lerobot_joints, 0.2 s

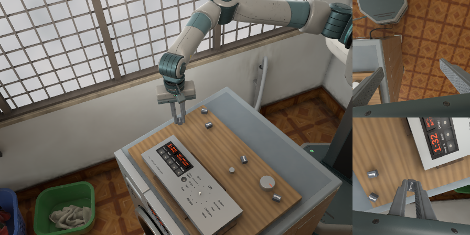R joints 108 44 -111 70 -75 86 -33, 710 -411 97, -1 1 -100, 83 -56 -1, 17. L joints 120 49 -90 110 -64 104 -116, 510 261 267, 0 0 -100, 0 100 0, 128. Torso joints 711. Camera 1179 242 1049, -37 -53 -76, -76 64 -8
{"right_j1.pos": 107.8, "right_j2.pos": 44.3, "right_j3.pos": -111.3, "right_j4.pos": 70.3, "right_j5.pos": -74.5, "right_j6.pos": 86.5, "right_j7.pos": -33.1, "right_grip.pos": 13, "left_j1.pos": 119.5, "left_j2.pos": 48.6, "left_j3.pos": -90.2, "left_j4.pos": 109.7, "left_j5.pos": -63.9, "left_j6.pos": 103.6, "left_j7.pos": -115.7, "left_grip.pos": 100, "t1.pos": 711.1}

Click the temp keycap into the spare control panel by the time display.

{"right_j1.pos": 103.5, "right_j2.pos": 34.4, "right_j3.pos": -108.5, "right_j4.pos": 52.6, "right_j5.pos": -74.7, "right_j6.pos": 87.8, "right_j7.pos": -54.7, "right_grip.pos": 0, "left_j1.pos": 119.6, "left_j2.pos": 48.7, "left_j3.pos": -90.1, "left_j4.pos": 109.8, "left_j5.pos": -63.7, "left_j6.pos": 103.6, "left_j7.pos": -115.6, "left_grip.pos": 100, "t1.pos": 711.1}
